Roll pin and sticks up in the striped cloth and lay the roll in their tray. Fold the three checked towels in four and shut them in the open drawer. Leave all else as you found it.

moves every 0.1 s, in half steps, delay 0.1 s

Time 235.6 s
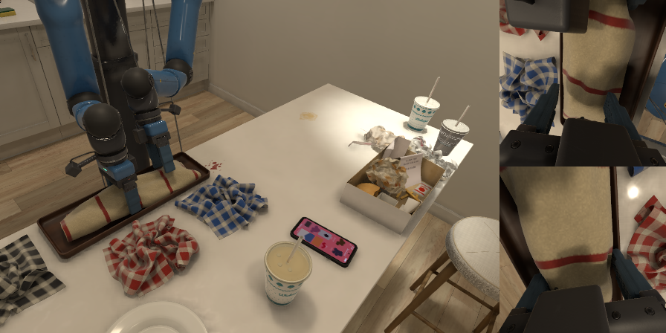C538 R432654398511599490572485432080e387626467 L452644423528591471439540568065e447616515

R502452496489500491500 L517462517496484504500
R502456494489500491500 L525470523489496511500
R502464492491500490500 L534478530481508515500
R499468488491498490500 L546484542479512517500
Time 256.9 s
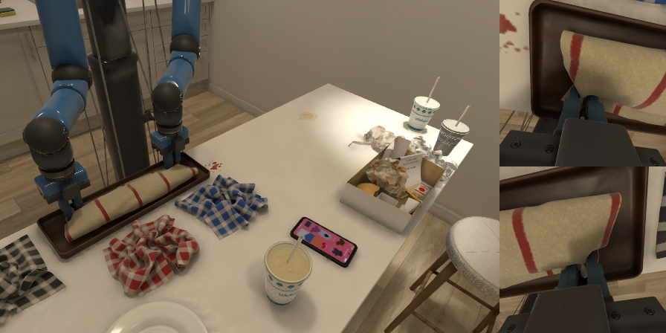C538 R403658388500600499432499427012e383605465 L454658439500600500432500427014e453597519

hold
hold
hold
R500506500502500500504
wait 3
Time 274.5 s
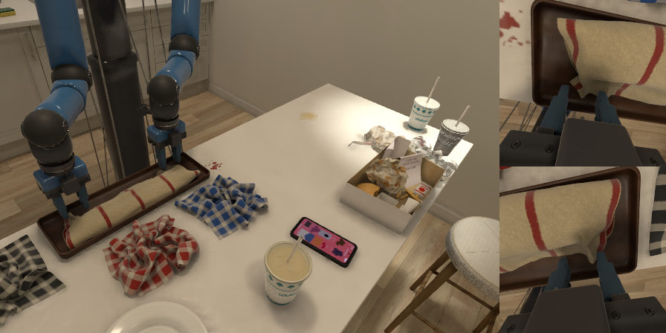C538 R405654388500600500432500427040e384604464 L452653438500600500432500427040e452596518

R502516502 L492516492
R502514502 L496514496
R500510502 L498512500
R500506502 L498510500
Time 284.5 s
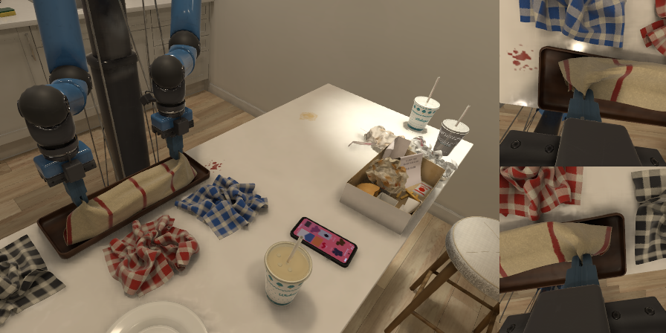C538 R416637379505600496432501427003e388602453 L460637426504600495431499427002e455591508

R506494492496500498500 L510496497498498496500
R513490485494502496500 L517492489
R521486479494502496500 L525488483496500494500
R527482473492500494500 L531484476494500492500
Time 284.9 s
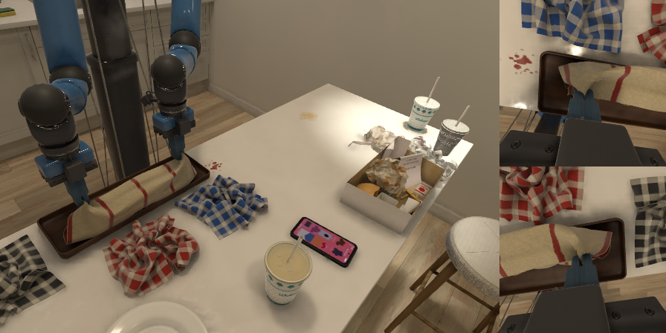C538 R419635376508600494432501427003e389601452 L463635424507600493432499427002e455590507

R528482468492500492500 L533482472493500490500
R528482470492500492500 L533482472493500490500
R529482472492502492500 L529482474494500492500
R527484475492502494500 L529482476494500492500
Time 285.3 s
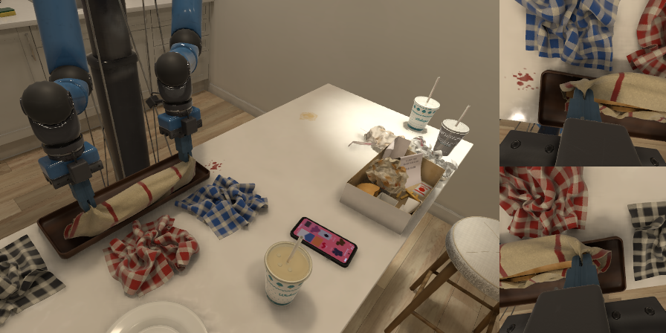C538 R425632370513598489432501427003e391600448 L469632418512599488431499427002e457588504

R525484475494500494500 L529484478494500492500
R523484475494500494500 L527486479496498492500
R523488475494500494500 L527488479496498492500
R523488475494500494500 L525488481496500494500
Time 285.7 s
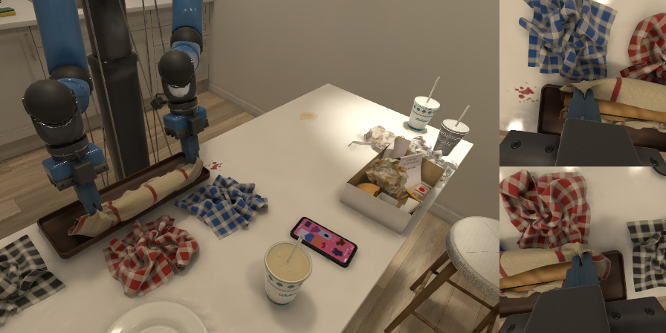C538 R431629365517597485432500427003e393598445 L475629413517597484432500427002e458585501

R521488477494500494500 L525488481496500494500
R521488479494502494500 L525488481494500494500
R521488479494502494500 L525488483494500494500
R521488481494500494500 L525488483496500492500
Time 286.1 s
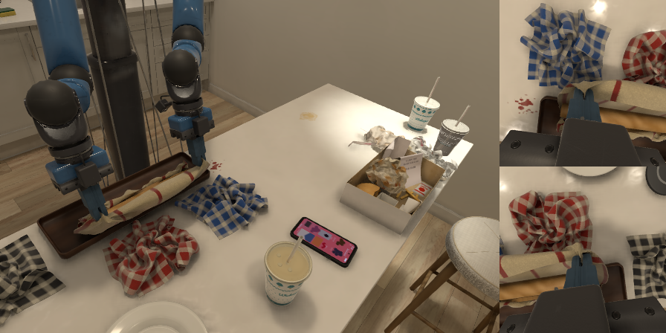C538 R435627361521596481432501427003e394597442 L480627408520596480431499427002e459583499

R519488481494500494500 L523488483496498492500
R519488479494500496500 L523488483496498494500
R519486479494500496500 L523488483496500494500
R517486479494502494500 L521488483496500494500
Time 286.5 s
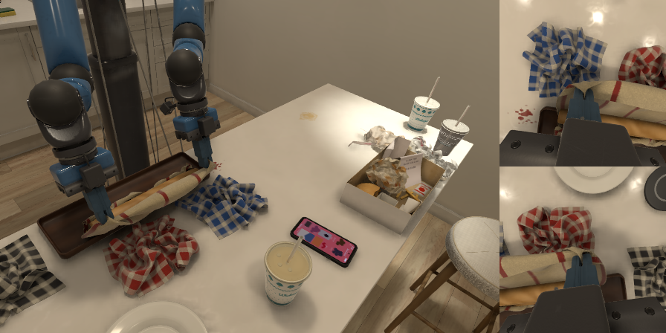C538 R440625357524594478432500427003e396595440 L484625404524594477432500427002e460581496

R517486481 L521486483496500494500
R517486481496500496500 L521484485496500494500
R517486481494500496500 L521484485
R517486481494500496500 L521486485496500496500
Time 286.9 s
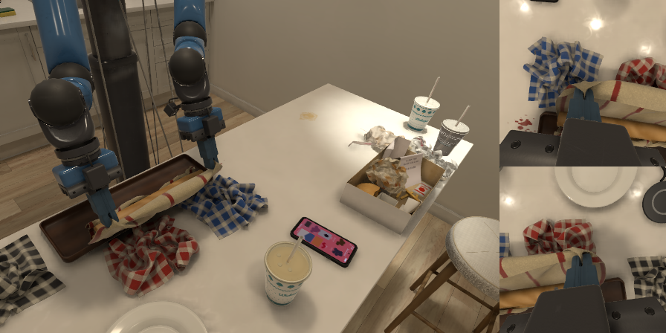C538 R444622353527593475432500427003e398594437 L488622401527593475431500427002e461579494

R517484481496500496500 L521486485496498494500
R515484483496502496500 L521486485496498494500
R515484483496502496500 L519484485496500494500
R515482483496500496500 L519482487
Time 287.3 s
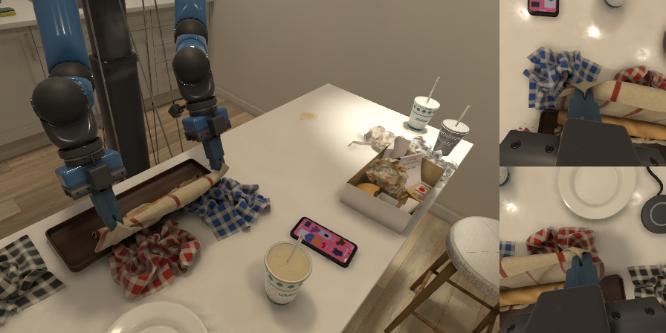C538 R447620350530592473432500427003e399592435 L492620397529591472431500427002e462577492

R515482483494500494500 L519480487496500496500
R515482483 L519482487496500494500
R515482483496502496500 L519482487496498494500
R513480483496502496500 L519480487496498494500
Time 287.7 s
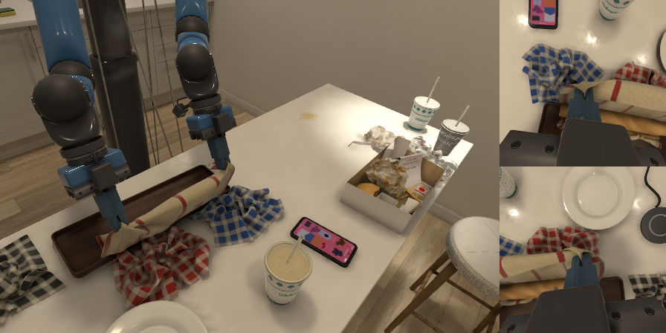C538 R451616346533590470432501427003e401590432 L495617394532590469431500427002e464575490

R513480483494500496500 L519480487
R513480483494500496500 L519480487498500494500
R513480485496500496500 L519478487496500494500
R513478485496502494500 L517476487496500494500
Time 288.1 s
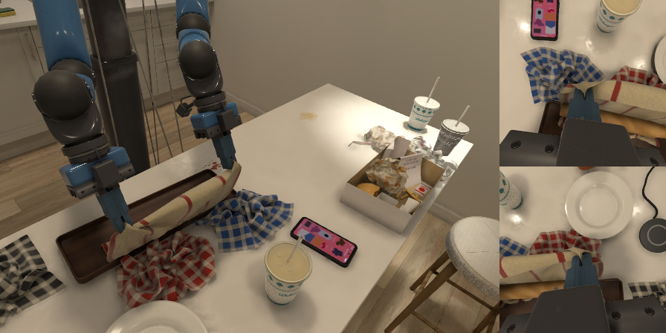C538 R454613343535588468432500427003e402588430 L499613391535588467431500427002e465572488

R513474485494502494500 L517476489496500494500
R513474485494500496500 L517476489496498494500
R513474485494500496500 L517474489496498494500
R511476485496500496500 L515474489496500496500
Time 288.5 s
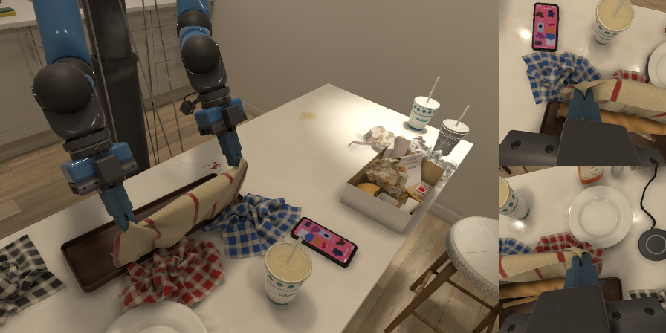C538 R457608340538586465432500427003e403587428 L502608388538586465432500427002e465570486

R511474485496502496500 L515474489496500496500
R511476485496502496500 L515476489496498494500
R509480489496500496500 L514480491
R506484492496500496500 L510484495498500496500
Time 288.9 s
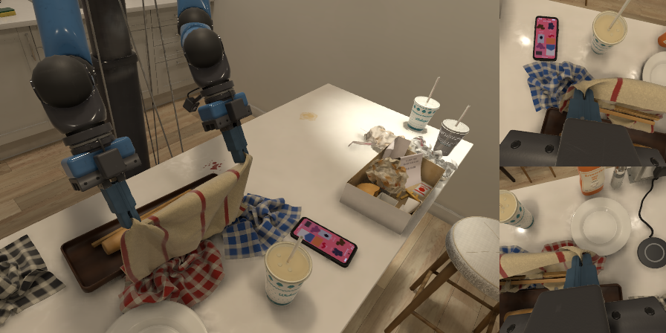C538 R460603338540584463432500427003e405585426 L504604385540584462432500427002e466567485

R502490496 L506490500
hold
hold
R498498498
